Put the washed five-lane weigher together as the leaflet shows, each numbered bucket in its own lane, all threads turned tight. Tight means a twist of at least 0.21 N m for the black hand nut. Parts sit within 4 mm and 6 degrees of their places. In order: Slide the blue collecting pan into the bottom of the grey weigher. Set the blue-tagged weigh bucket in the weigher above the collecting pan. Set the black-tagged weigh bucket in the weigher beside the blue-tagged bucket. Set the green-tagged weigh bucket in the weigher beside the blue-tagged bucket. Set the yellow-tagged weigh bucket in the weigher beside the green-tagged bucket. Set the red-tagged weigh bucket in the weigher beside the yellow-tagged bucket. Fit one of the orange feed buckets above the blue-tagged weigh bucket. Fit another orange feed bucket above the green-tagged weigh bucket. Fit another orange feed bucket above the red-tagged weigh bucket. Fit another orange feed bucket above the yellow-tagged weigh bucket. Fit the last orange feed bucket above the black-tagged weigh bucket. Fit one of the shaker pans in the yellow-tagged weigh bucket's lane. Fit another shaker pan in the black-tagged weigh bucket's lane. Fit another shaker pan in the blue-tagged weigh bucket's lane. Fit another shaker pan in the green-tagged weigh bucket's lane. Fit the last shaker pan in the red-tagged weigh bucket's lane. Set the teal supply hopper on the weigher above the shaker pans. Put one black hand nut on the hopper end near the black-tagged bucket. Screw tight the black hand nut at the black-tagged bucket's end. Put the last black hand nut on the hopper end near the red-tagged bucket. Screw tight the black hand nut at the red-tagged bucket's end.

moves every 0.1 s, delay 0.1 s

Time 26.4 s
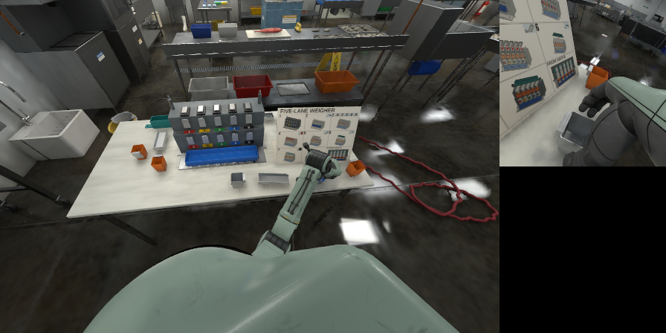C552 R591668373494597525598500522078t520508649i531605650m508605650r487549579e524653283 E462552

Rt500505500i500495500m500495500
Rt500508500i500492500m500492500
Rt500511500i500490500m500490500
Rt500511500i500489500m500490500
Rt500510500i500489500m500489500
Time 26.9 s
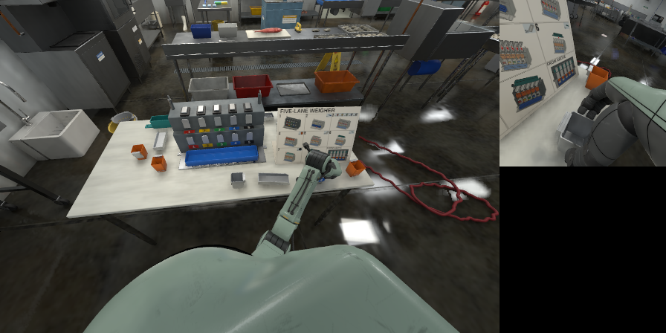C552 R591668373494597525598500522060t520517649i531596650m508596650r487549580e524653283 E462552

Rt500509500i500494500m500489500
Rt500499500i500499500m500500499
Rt500505499i500497499m500499499r500500498
Rt501511498i499494499m500496498r500500496
Rt501515497i499493498m500493498
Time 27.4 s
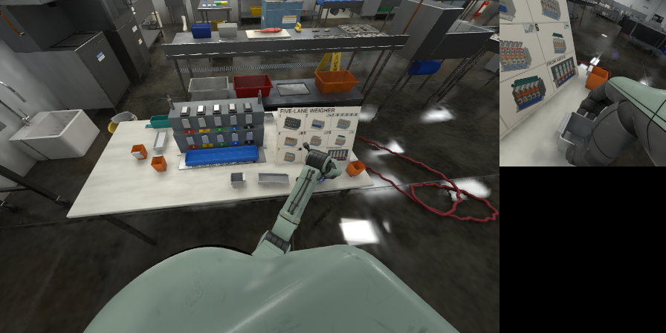C552 R591668373494597525598500522052t520519649i531591650m508591650r487549580e524653283 E462552

Rt501514498i499493499r500500496
Rt501516498i499491499m500492498r500500497
Rr500500497
Rr500500497
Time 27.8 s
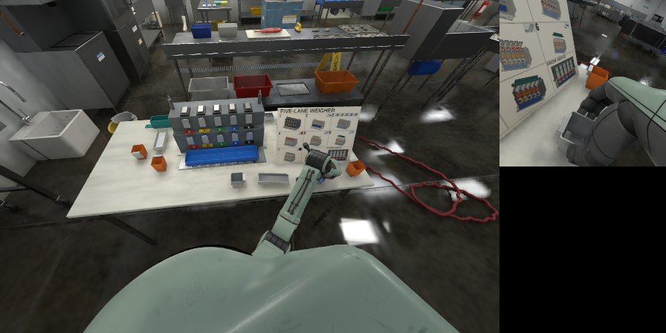C552 R591669373494597525598500522050t520521649i531590650m508590650r487549574e524653283 E462552

R500498500r500501497
R500492500
R498483500r500501497
R489474500501500500500
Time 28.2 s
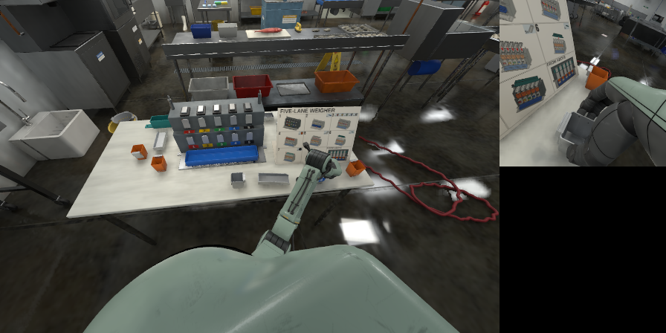C552 R591667373494597525598500522050t519521649i531590650m508590650r487550571e524653283 E462552

R478468502502500499500
R463467505502501499500r500501498
R451470507502501499500
R444476509503501499500
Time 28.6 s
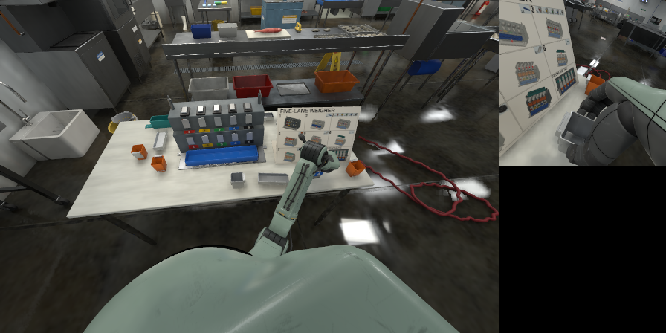C552 R582655374496596528598498521050t519521649i531590650m508590650r487550569e522652287 E462552

R441480511503501499500
R440484513502501499500
R440488516502501499500
R440492519501501500500
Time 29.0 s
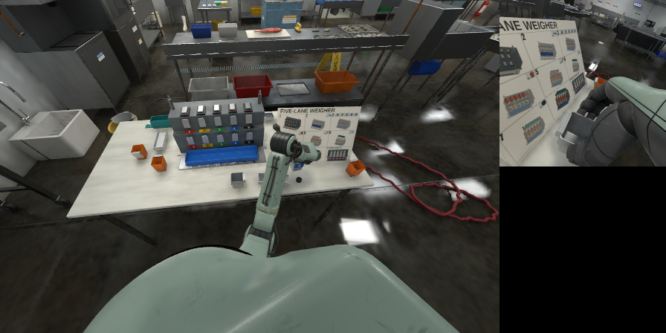C552 R557646379499595532598495519050t519521649i531590650m508590650r487551567e511653290 E462552

R441493522501501500500
R443495524500502501500
R444498526
R444498528498501501500
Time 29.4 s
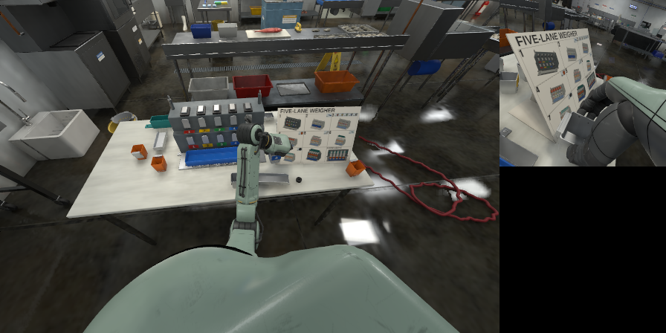C552 R531643388500594534598494516050t519521649i531590650m508590650r487551567e499650296 E462552

R445497529498501502500
R446497530498501502500
R448497530497501502500
R451496528497501503500
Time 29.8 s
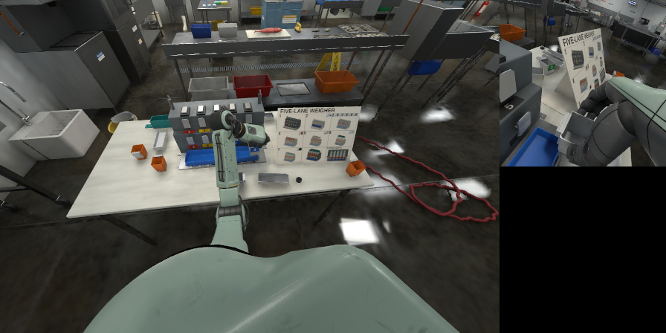C552 R507642401500595531599496514050t519521649i531590650m508590650r487551567e487642307 E462552

R457497525497501503500
R469500518498501502500
R480501511
R491501504500500501500
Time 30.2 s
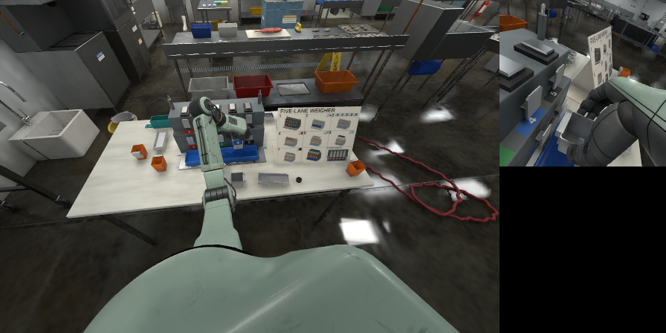C552 R488642412498597526599499512050t519521649i531590650m508590650r487551567e478630316 E462552

hold
hold
hold
hold
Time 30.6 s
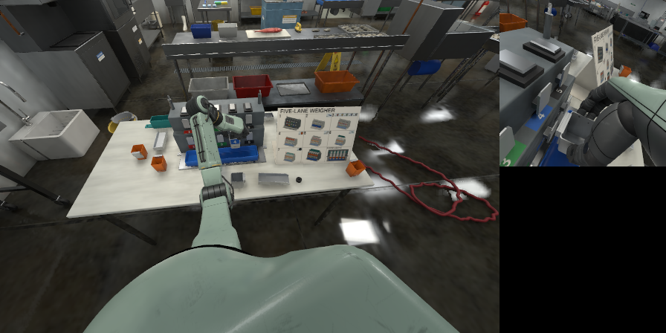C552 R485642413497597526599500512050t519521649i531590650m508590650r487551567e477629317 E462552

R500500501
R500501503
R501501505
R501501505500500501500
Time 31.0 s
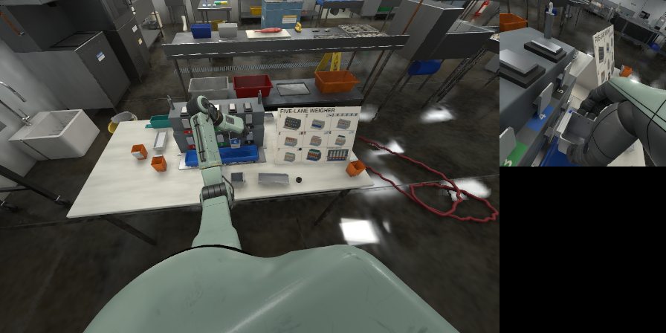C552 R485643414497597526599500512050t519521649i531590650m508590650r487551567e477629317 E462552

R500501505
R500502505
R500502504
R500503502
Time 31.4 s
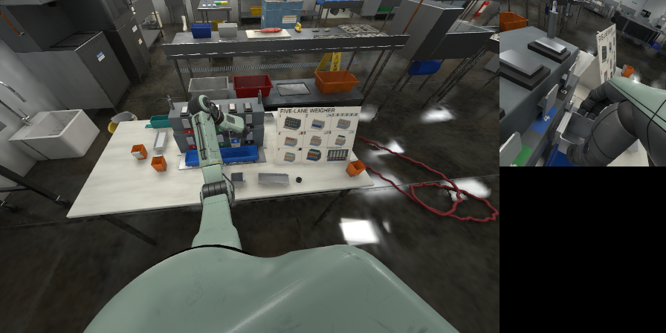C552 R486644416496597526599501512050t519521649i531590650m508590650r487551567e477627319 E462552

R500504501
R500504501
R500504501
R500505500
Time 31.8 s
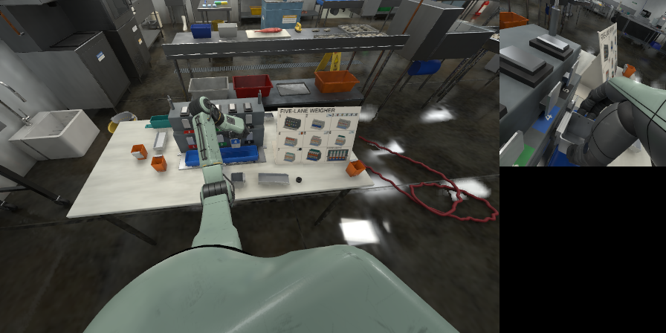C552 R486646417496597526599501512050t519521649i530590650m508590649r487551567e477627319 E462552

R500505499t503516497m499493499r500501500
R500505500
R500505500
R500505500
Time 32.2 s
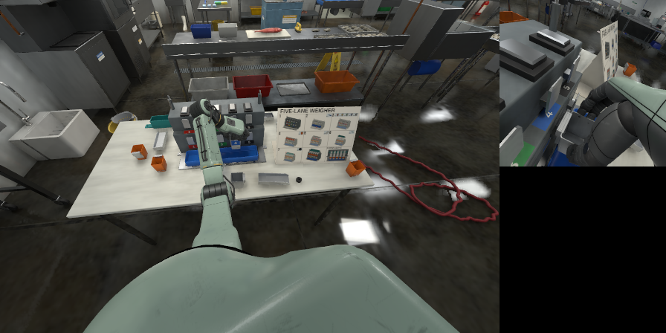C552 R486648417496596526599501512050t520521649i530590650m507590650r487552567e478628318 E462552

R500504500
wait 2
Rt502515498
R500500500t501507499i500496499m500497499
Rt500499500i500501500m500500501
Rm500501500
Ri500501500m500501500
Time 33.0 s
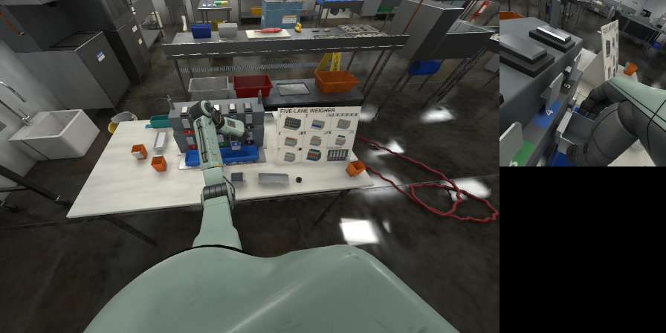C552 R486650417496596526599501512051t520520649i530591650m507590650r487552567e478629317 E462552

Rt501500500i500501500m500501499
Rt500499500i500502500m500502500
Rt500496500i500503500m500504500
Rm500503500
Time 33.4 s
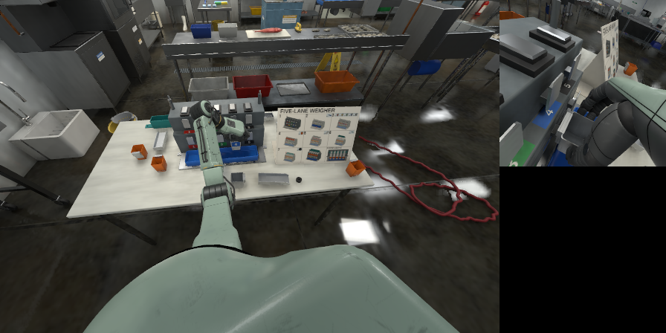C552 R486650417496596526599501512056t520518649i530593650m507593650r487552567e478629317 E462552

Rt500498500i500502500r500499503
Rt500501500r500497507
Rr500497508
Rm501500500r500498508
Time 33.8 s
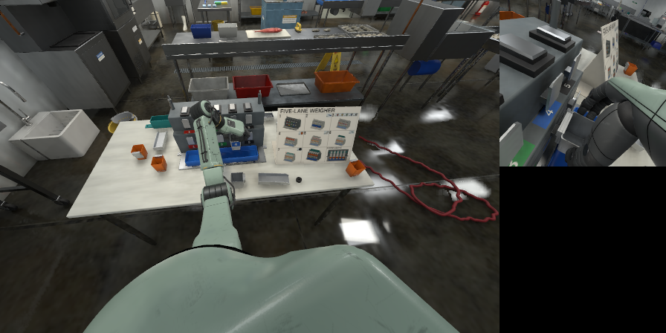C552 R486650417496596526599501512060t520516649i530595650m507595650r487550572e478629318 E462552

hold
Rr500500503
Rr500500502
R500496500
R500489500
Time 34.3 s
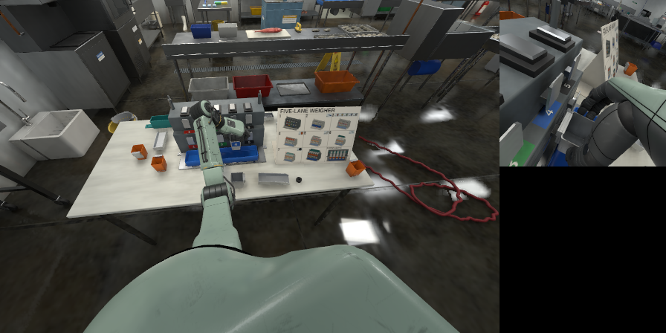C552 R486650417496596526599501512059t520517649i530595650m508595650r487548579e478629318 E462552

R500482498500498500500t500499500m500501500
R500479495500495499500t500499500
R501481488499489498500t500496500i500504500m500504500
R500486480498481496500t500493500i500507500m500507500
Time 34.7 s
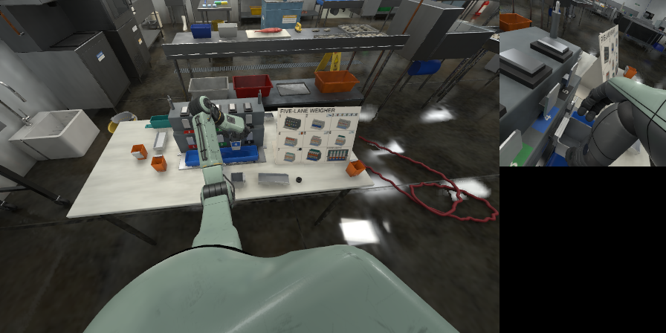C552 R486643416496596526599500515060t520517649i530595650m508596650r487548580e478628318 E462552

R501492473498476495500t500492500i500509500m500508500
R501497468498473495500t500494500
R501501465498472495500
R501505463498471495500
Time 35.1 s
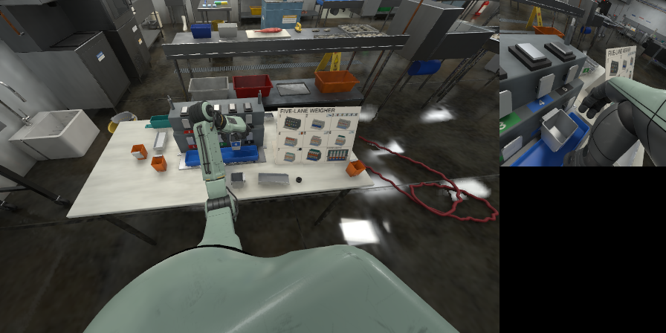C552 R486639405494597522588495548076t519509649i531604650m508604650r487548580e481639308 E462552

R502509462498471495500
R503513462498470495500
R503515463498470495500
R503517465498470495500
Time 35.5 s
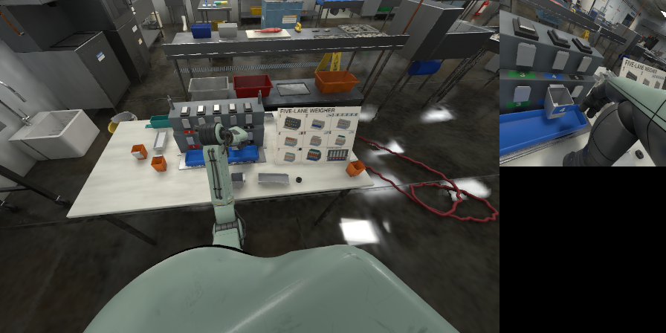C552 R487642388494598516557490581078t519508649i531605650m508604650r487548580e488651293 E462552

R503519467497471494500
R503521468498471494500
R503520472498473495500
R502518481499481496500
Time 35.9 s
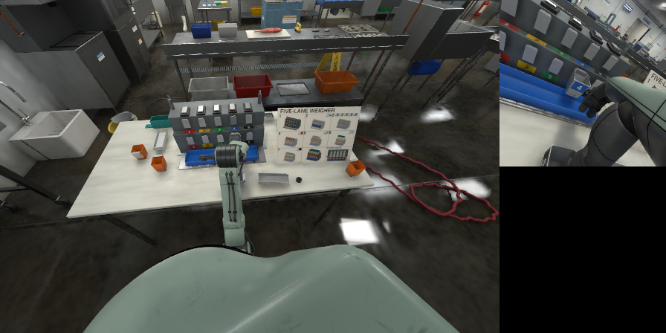C552 R488650373498599512514489598078t519508649i530605650m508604650r487548580e494659276 E462552

R501514490499488498500
R500507496
R501502499500499500500
hold
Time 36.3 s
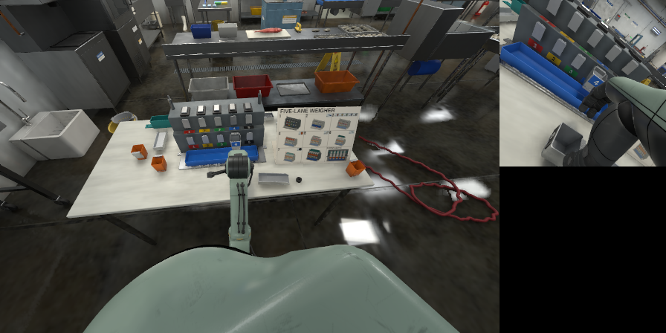C552 R489656367500599510493490599078t519508649i531605650m508604650r487548580e497662269 E462552

R500500500
R499502500
R500507500
R500512500499500500500
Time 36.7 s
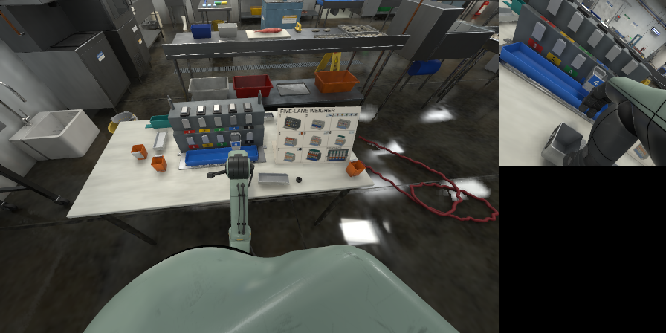C552 R489656367500599511493489599078t519508649i531605650m508604650r487548580e497662269 E462552

R500516499
R500518499
R500517500
R500514500
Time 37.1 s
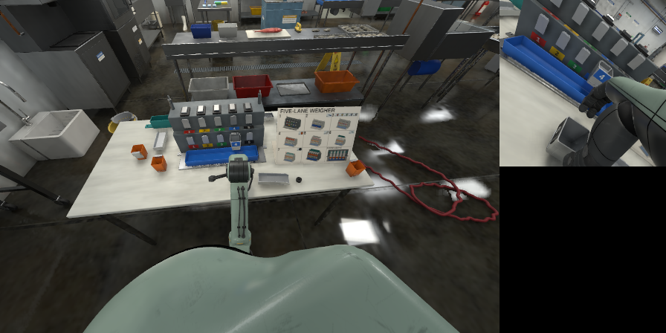C552 R489663367500600510493490599078t519508649i531605650m508604650r487548580e497663265 E462552

R500512500
R500509500
R500504500
hold
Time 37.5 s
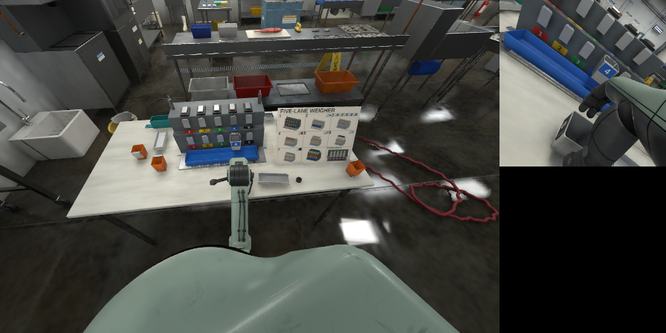C552 R489668367500600510493490599078t519508649i531605650m508604650r487548580e497664261 E462552

hold
Rt500504500i500498500m500497500
Rt500507500i500495500m500494500
Rt500510500i500491500m500491500
Rt500511500i500490500m500490500
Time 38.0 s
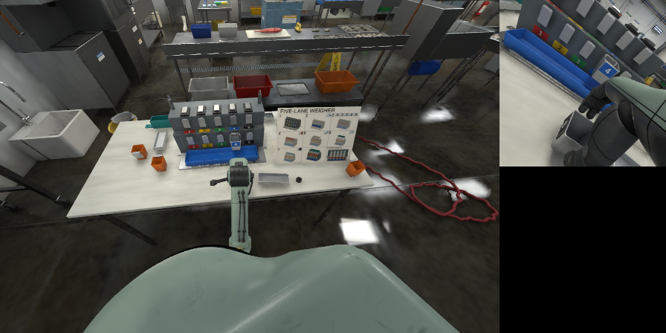C552 R489668367500600510493490599069t520512649i530601650m508600650r487548580e497664261 E462552

Rt500511500i500489500m500489500
Rt500510500i500489500m500489500
Rt500498500i500500499m500499500
Rt500504499i500499499m500498498r500500499
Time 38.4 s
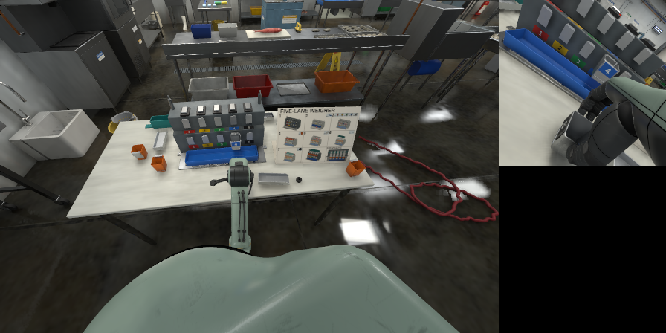C552 R489668367500599510493490599052t519520649i531591650m509591651r487548580e497664261 E462552

Rt501512498i500497499m499496498r500500496
Rt501515498i499495500m499494498
Ri499495500r500500496
Rt501515498i499492499m500491498r500500497
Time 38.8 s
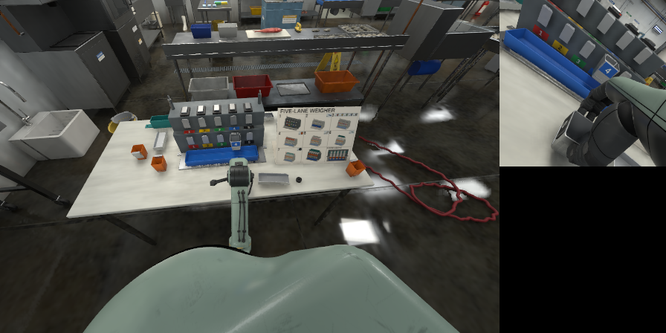C552 R489669367500600510493490599051t520522649i530592650m508591650r487548576e497664261 E462552

Ri500491499m500490498r500500497
Rr500501497
Rm500491498r500501497
R500498499
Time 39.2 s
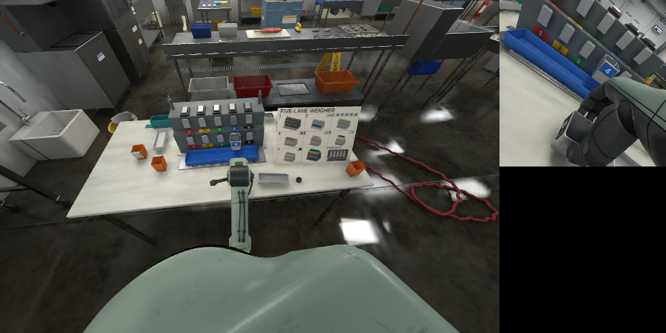C552 R489668367499600510493490599050t520521649i531590650m508590650r487549572e497664261 E462552

R500491500i499493499r500501497
R498482500500499500500
R493473500501495500500
R484468501501489500500r500501498
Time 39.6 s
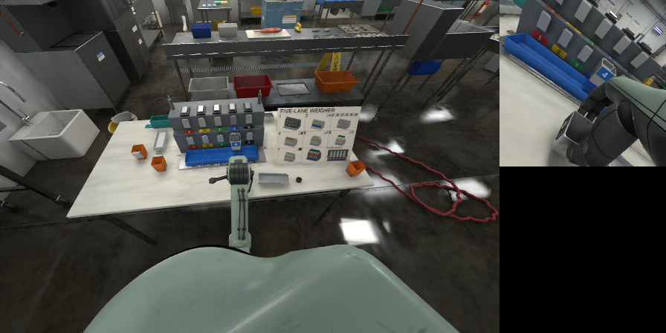C552 R488663366499599510492490599050t520521649i530590650m508590650r487550569e497663263 E462552

R469467502502481499500
R456470502503474500500
R449474502502470500500
R446478502502469501500
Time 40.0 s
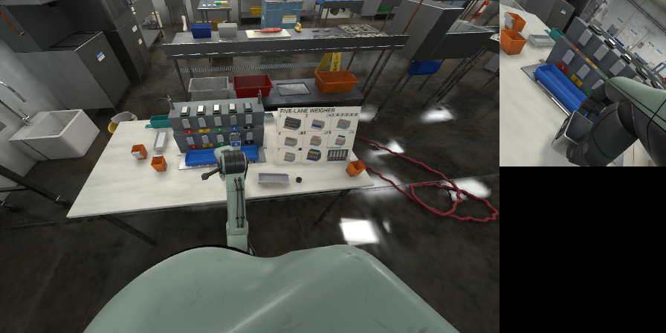C552 R473650367496599513461486591050t520521649i530590650m508590650r487551567e496660274 E462552

R444481502501468501500
R443484501500468501500
R442487501499468501500
R443489500498469500500
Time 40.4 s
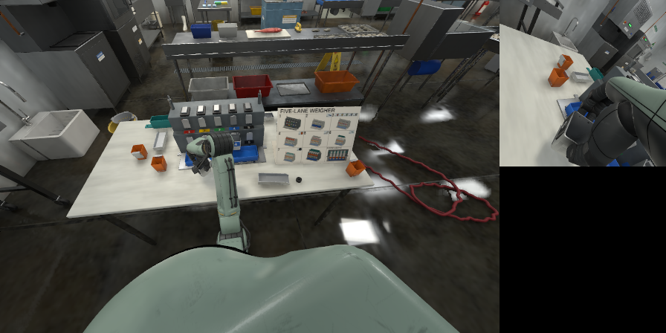C552 R448642368491599511423486563050t520521649i530590650m508590650r487551567e490654288 E462552

R447491500497473499500
R455494500498477499500
R468498499499483500500
R480499499499489500500
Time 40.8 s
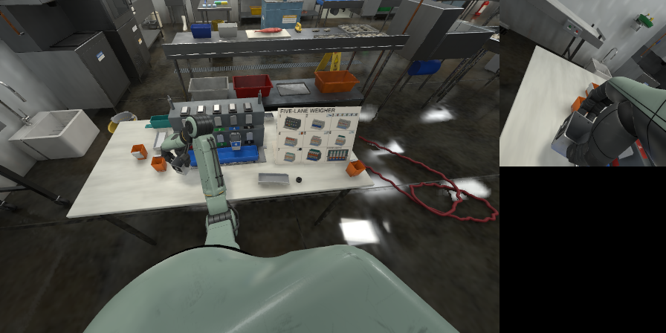C552 R427639367491599504405490529050t520521649i530590650m508590650r487551567e481645300 E462552

R491500500
R498500500500498501500
Rt500516497m500492498r500501500
hold
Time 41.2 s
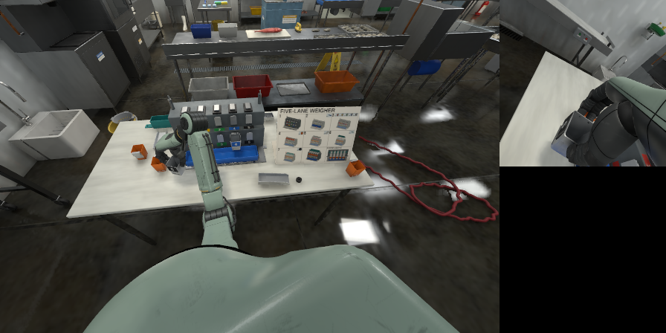C552 R423640367490599502403490522050t520521649i530590650m508590650r487551567e478643303 E462552

R500498500
R500495500e500496501
R500490500e500491500
R500484500e500485500
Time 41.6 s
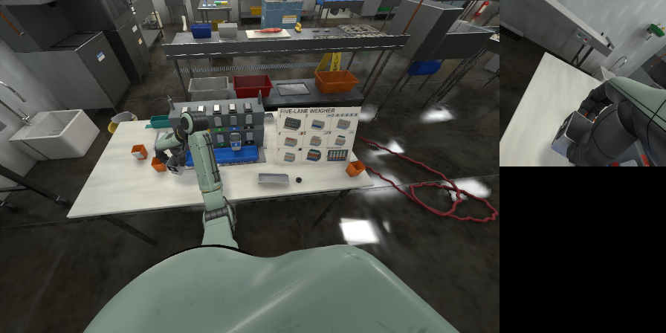C552 R423639367490599502403490522050t519521649i530590650m508590650r487552567e479643303 E462552

R500479499e499480501
R500474499e499478502
R500475500e499478502
R500477500e499479501
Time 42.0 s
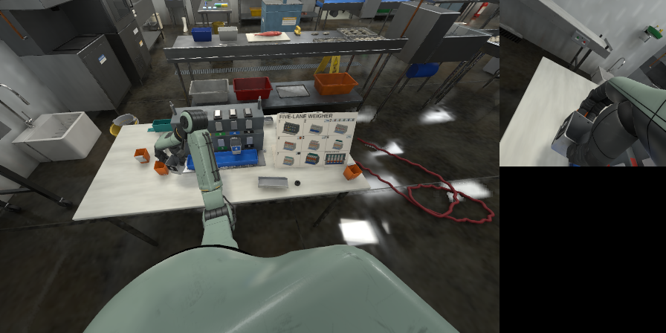C552 R423638367490599503403490522050t519521649i530590650m508590650r487552567e478643304 E462552

R500481500e500480500
R500481500e500480499
R500480500e500479500
R500478500e500479500
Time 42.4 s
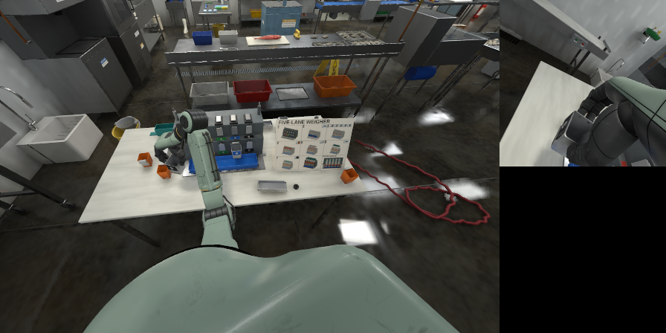C552 R423638367490599502403490522050t519521649i530590650m508590650r487552567e478643304 E462552

R500478499e500479500
R500479499e500479500
R500478500e500479500
R500477500e500478501
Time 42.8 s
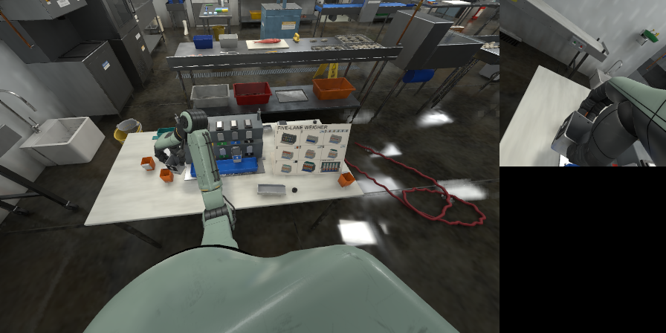C552 R423638367490599502403490522050t519521649i530590650m508590650r487552567e478642304 E462552

R501478500e500479500
R500480500e500480500
R500480500e500480500
R500480500e500480499
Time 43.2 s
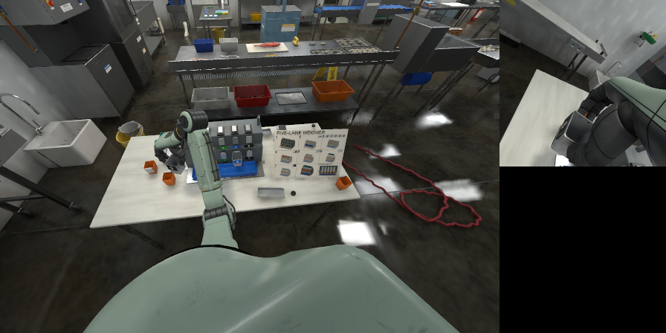C552 R423638367490599502403490522050t519521649i530590650m508590650r487552567e478642304 E462552

R500483500e501481497
R500489499e501487497
Re500494498
hold
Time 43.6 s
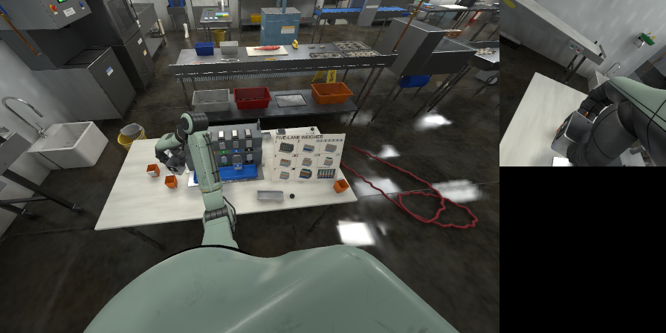C552 R423640367490599502403490522050t519521649i530590650m508590650r487552567e478643303 E462552

hold
hold
B499500496
B498500489
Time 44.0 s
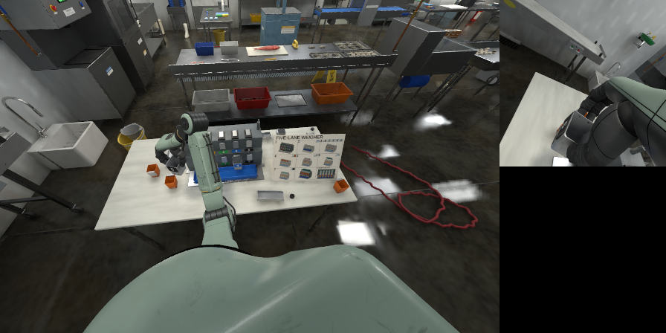C552 R423640367490599502403490522050t519521649i530590650m508590650r487552567e478643303 E462552

B497500480
R502498501 B496500472
B494500464
R501499500500501500500 B493500457
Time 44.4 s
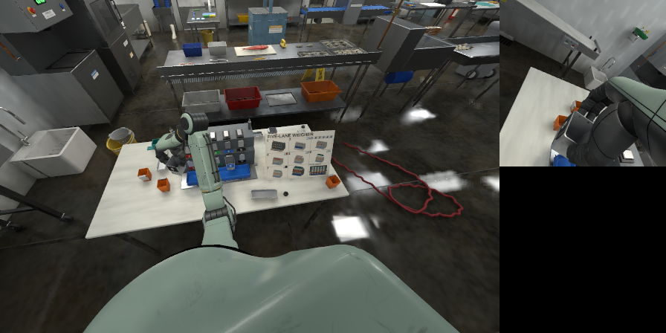C552 R423639367490599503403490522050t519521649i530590650m508590650r487552567e477643303 E462552

R501499499 B492500450
B491500445
R501499500 B490501441
B490501438
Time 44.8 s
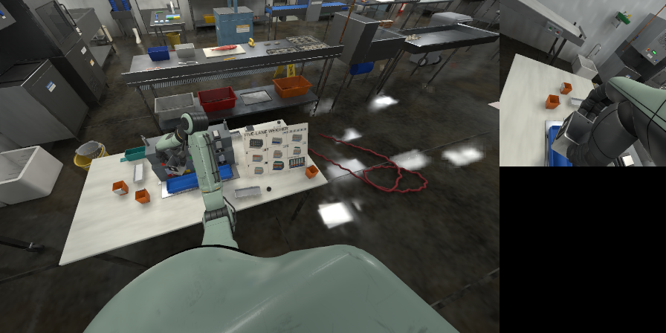C552 R424640367490599503403490523050t519521649i530590650m508590650r487552567e477643303 E462552

R501499500 B490501436
B489501435
B489501435
B490501437
